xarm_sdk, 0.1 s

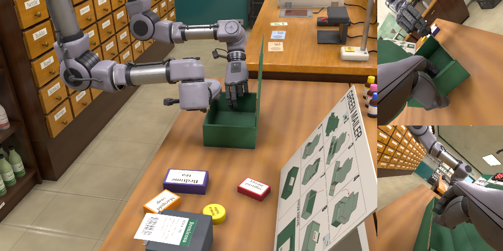R 364 -48 951, -1 49 -87, -1 87 49, 13, tips 15 33 125, 22 61 126, 5 61 125, -11 40 66, -27 38 60. L 429 126 880, 14 -3 -99, 0 100 -3, 44, tips 15 -17 124, 23 -76 125, 5 -76 125, -12 -41 61, -27 -38 59. Base. Camera 622 -1111 1504, -25 83 -49, 97 25 -6
right.set_servo_cartesian([363.7, -48.4, 951.1, 150.9, 0.0, -179.3])
right.set_gripper_position(117)
right.move_thumb(14.9, 32.7, 125.0)
right.move_index(21.7, 60.9, 125.5)
right.move_middle(5.0, 60.8, 125.4)
right.move_ring(-11.3, 40.4, 66.3)
right.move_little(-27.0, 37.6, 59.8)
left.set_servo_cartesian([429.1, 126.2, 880.2, -178.3, 8.1, -179.9])
left.set_gripper_position(389)
left.move_thumb(14.9, -17.3, 124.2)
left.move_index(23.1, -76.1, 125.1)
left.move_middle(5.0, -76.2, 125.1)
left.move_ring(-11.5, -41.2, 60.6)
left.move_little(-27.1, -38.0, 59.5)
base.move(0.0, 0.0, 0.0)

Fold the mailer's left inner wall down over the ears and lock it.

right.set_servo_cartesian([363.3, -71.6, 962.2, 150.2, 0.9, -179.3])
right.set_gripper_position(123)
right.move_thumb(14.8, 31.9, 124.0)
right.move_index(21.7, 60.9, 124.5)
right.move_middle(5.0, 60.8, 124.4)
right.move_ring(-11.5, 40.4, 66.5)
right.move_little(-27.1, 37.6, 60.0)
left.set_servo_cartesian([424.0, 126.5, 872.1, -177.5, 4.6, -179.8])
left.set_gripper_position(388)
left.move_thumb(15.0, -17.5, 124.5)
left.move_index(22.9, -76.2, 125.2)
left.move_middle(5.0, -76.3, 125.1)
left.move_ring(-11.5, -45.2, 80.6)
left.move_little(-27.5, -38.3, 59.1)
base.move(-0.1, -0.2, 0.0)
